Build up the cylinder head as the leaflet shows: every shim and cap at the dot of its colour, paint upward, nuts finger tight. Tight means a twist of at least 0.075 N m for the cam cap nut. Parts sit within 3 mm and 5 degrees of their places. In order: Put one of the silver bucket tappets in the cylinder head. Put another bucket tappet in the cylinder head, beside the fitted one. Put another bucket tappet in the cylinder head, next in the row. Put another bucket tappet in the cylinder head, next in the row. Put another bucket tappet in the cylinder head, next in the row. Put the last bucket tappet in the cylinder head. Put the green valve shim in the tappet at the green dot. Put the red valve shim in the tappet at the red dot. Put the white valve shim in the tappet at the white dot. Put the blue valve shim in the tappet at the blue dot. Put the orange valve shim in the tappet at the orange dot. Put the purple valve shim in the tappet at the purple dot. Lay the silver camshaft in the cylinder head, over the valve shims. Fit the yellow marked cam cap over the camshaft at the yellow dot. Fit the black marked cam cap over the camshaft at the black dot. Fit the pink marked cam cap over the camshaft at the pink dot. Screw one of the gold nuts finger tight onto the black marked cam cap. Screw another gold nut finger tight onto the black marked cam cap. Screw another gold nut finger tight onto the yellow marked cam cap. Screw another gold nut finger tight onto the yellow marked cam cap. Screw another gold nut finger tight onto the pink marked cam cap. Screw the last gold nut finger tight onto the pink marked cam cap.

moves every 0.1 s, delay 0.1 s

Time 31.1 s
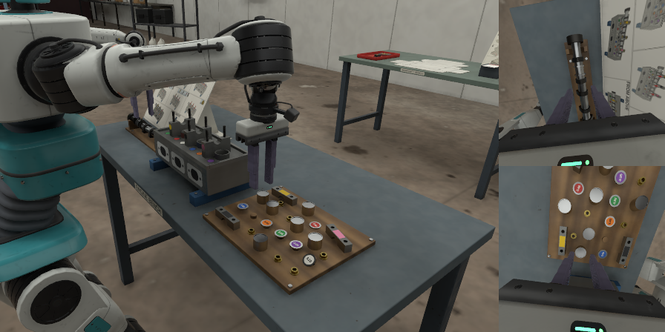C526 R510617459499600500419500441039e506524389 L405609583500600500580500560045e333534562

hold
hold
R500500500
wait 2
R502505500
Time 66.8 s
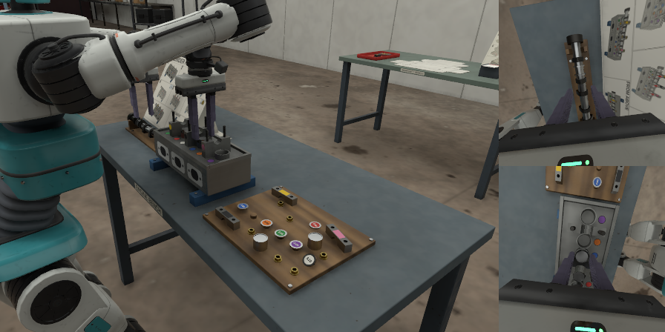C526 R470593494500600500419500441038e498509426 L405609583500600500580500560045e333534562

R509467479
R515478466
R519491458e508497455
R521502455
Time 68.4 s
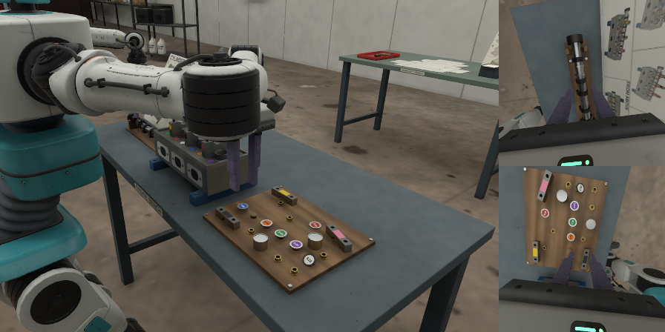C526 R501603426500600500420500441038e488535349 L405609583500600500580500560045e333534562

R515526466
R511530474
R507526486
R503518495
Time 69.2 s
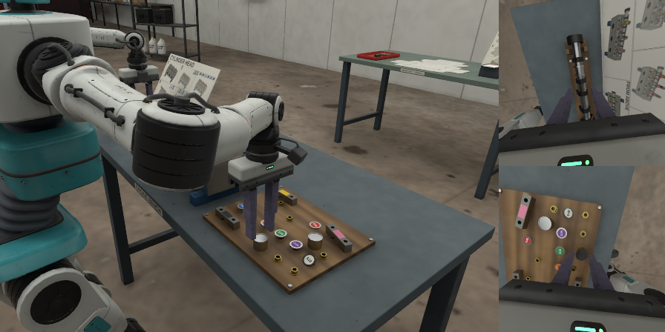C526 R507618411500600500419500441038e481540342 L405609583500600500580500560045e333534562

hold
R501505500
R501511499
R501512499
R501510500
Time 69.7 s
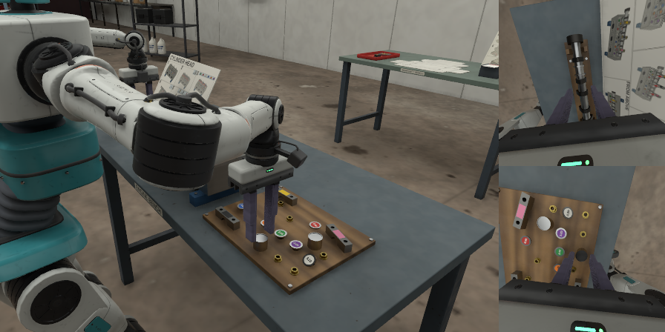C526 R508621411500600500419500441038e481540343 L405609583500600500580500560045e333534562

R500506500501500500500
R500502500
hold
R500500500500500500462
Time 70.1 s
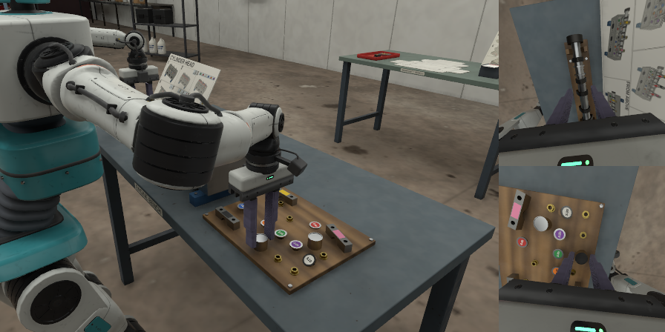C526 R508623411500600500419500441038e481540342 L405609582500600500580500560045e333534562

hold
hold
hold
hold
hold
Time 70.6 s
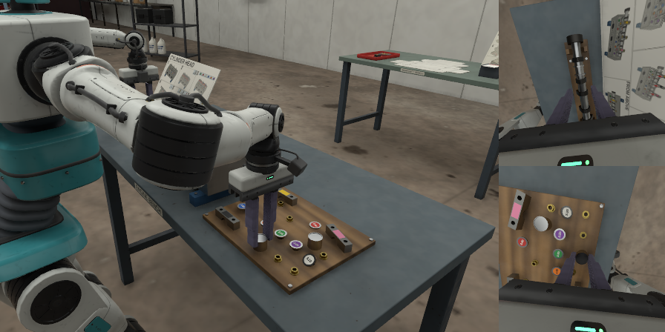C526 R508623411500600500419500441030e481540342 L405609583500600500580500560045e333534562

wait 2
R500491501
R499481502
R497471508
R493464517
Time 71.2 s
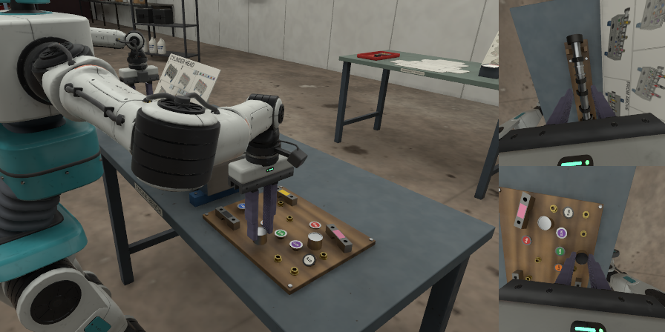C526 R507616413500600501419501441030e481539342 L405609582500600500580500560045e333534562

R488466529
R484470538
R482473541
R482473542
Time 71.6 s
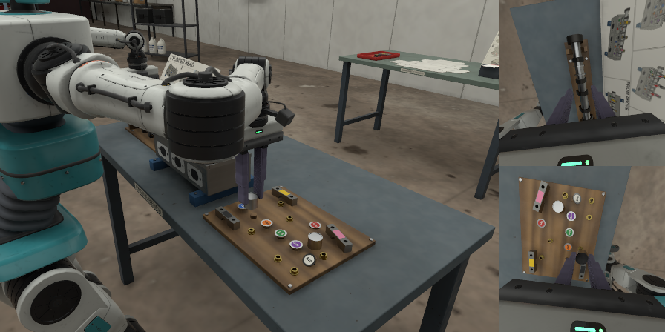C526 R501602428500600500419500441030e491533353 L405609583500600500580500560045e333534562

R482473542
R483473541e519473541
R483473541e516474542
R483473542e513476544
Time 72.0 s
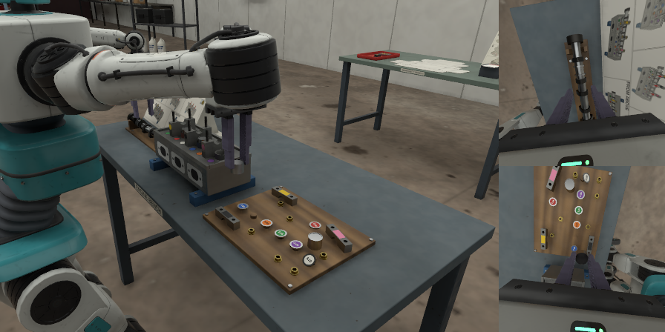C526 R493589446500600500419500441030e500522372 L405609583500600500580500560045e333534562

R482475542e509476546
R482476543
R481479545
R480484546500500500500
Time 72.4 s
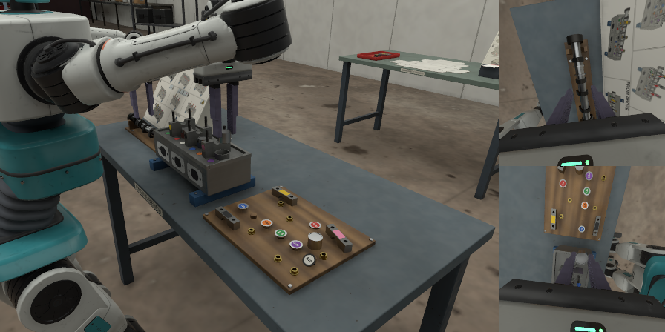C526 R486580463500600500419500441030e503514387 L405609583500600500580500560045e333534562

R480490545
R482495543e493488545
R486505534
R491516524
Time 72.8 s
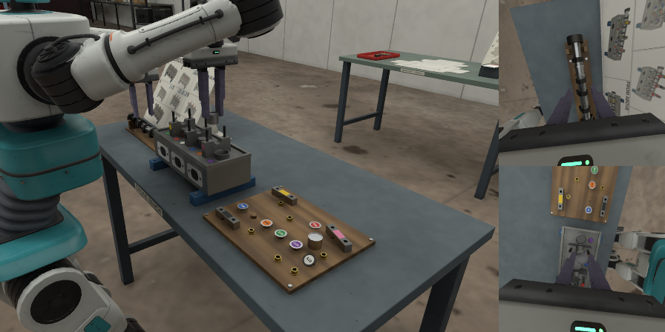C526 R477577484500600499419499441030e501507413 L405609583500600500580500560045e333534562

R496529512
R499536503
R500531500
R500521500
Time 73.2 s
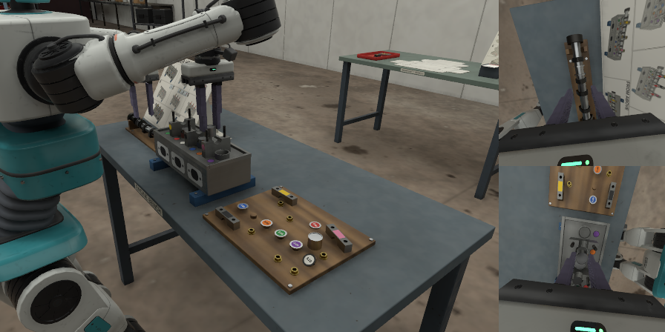C526 R476591487500600499419499441030e502513417 L405609582500600500580500559045e333534562

R500510500
R500503499
hold
hold
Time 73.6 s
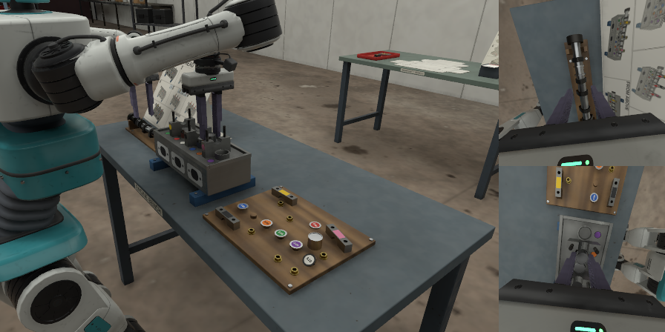C526 R475593487500600500419500441030e502514418 L405609583500600500580500560045e333534562

hold
R500503500
R500506500
R500508500
R500508500
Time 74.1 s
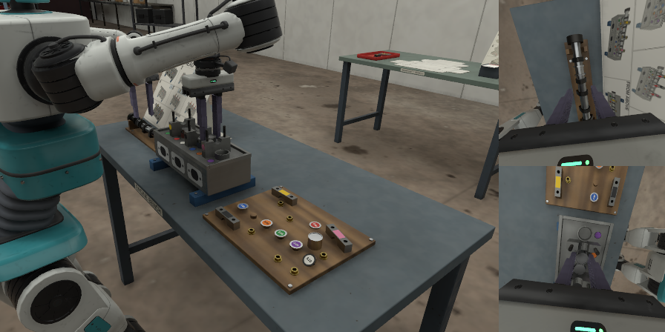C526 R476595487500600500419500441030e503515418 L405609583500600500580500560045e333534562

R500509500501500500500
R500509500
R500505500
hold
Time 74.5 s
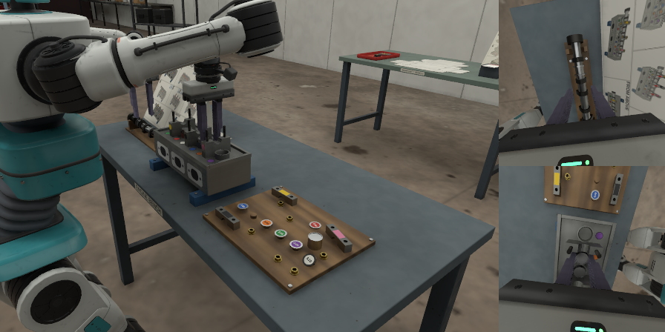C526 R476599487500600501419500441030e503517418 L405609583500600500580500560045e333534562

hold
R500500500500500500510
R500500500500500500508
hold
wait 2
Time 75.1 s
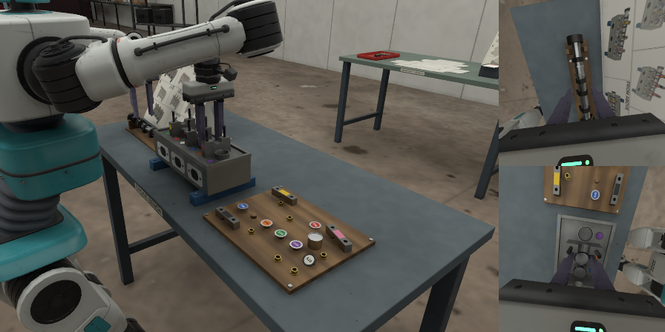C526 R476599487500600501419500441040e503517418 L405609583500600500580500560045e333534562

hold
hold
hold
R500491500
R500479500e497487497
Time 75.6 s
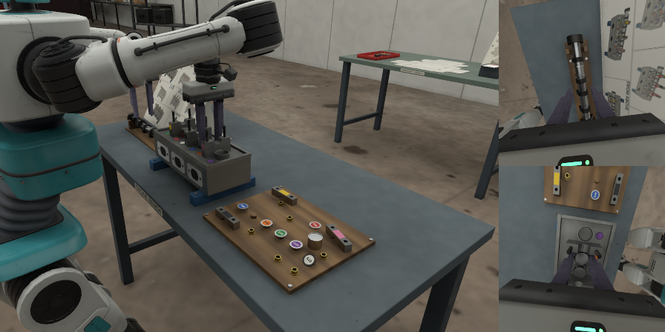C526 R475598487500600500419500441038e503517418 L405609583500600500580500560045e333534562

R501465499
R502456497
R510458488
R520469476
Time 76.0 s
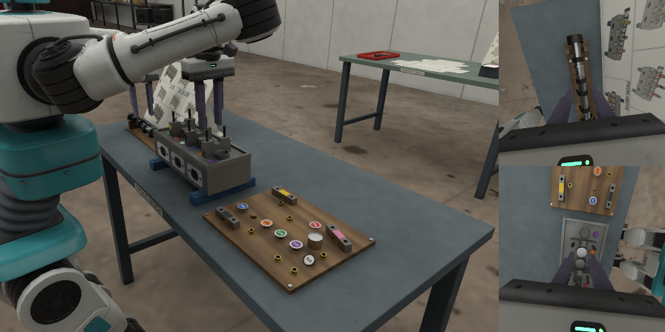C526 R477580484500600501419501441038e502509413 L405609583500600500580500560045e333534562

R528489466
R533507461
R534516459e503514456
R533519460
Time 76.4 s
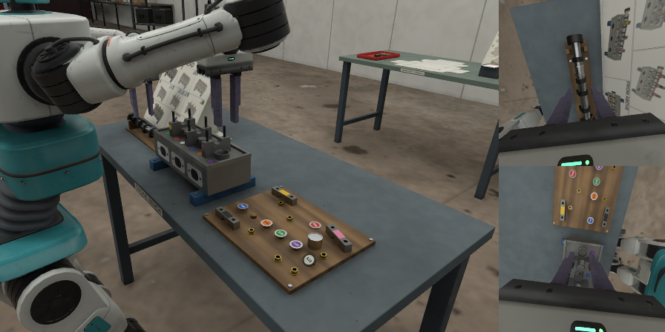C526 R489579470500600501419500441038e503512398 L405609583500600500580500560045e333534562

R533520460
R533521460
R533521461
R533520461
